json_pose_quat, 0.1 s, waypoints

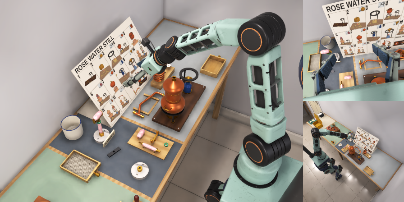R 611 -158 297, 68 -1 -73, 5 -100 5, 114. Base. Camera 81 645 1167, 33 -59 -74, -88 -47 -1
{"arm": {"position": [0.611, -0.158, 0.297], "rotation": [0.016, 0.929, 0.033, 0.367], "gripper": 0.114}, "base": [0.000, 0.000, 0.000]}

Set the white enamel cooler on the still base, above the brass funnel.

{"arm": {"position": [0.635, -0.112, 0.283], "rotation": [0.006, 0.936, 0.048, 0.348]}, "base": [0.000, -0.001, 0.000]}
